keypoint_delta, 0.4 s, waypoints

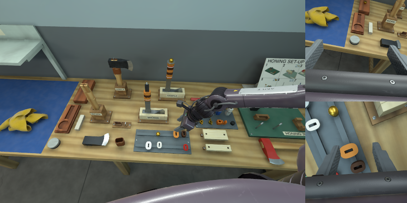R 136 657 358, -38 91 13, 34 0 94, 54. L -574 455 10, 4 42 91, 99 -10 1, 110. Base. Head -13 52. Camera 759, 0 79 62, 100 0 0

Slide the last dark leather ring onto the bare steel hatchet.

R543538496515500470473499478 L500500500500500500500500500 B500500500
